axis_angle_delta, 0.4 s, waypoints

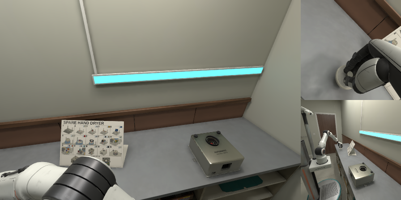R 500 606 68, 1 0 -100, 98 22 1, 7, tips 21 52 176, 34 79 178, 9 82 177, -15 61 80, -31 60 73. Base. Camera 30 138 776, 86 -21 -47, -24 -97 0

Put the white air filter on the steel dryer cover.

position: 0.5 -10.4 2.0; rotation: -0.88 0.46 -0.13 0.7; gripper: 0.0; thumb: 0.2 1.7 -0.5; index: -0.2 -0.9 -0.3; middle: 0.0 -0.8 -0.3; ring: 0.0 0.0 -0.1; little: 0.1 -0.1 0.1
base: 0.0 0.1 0.0
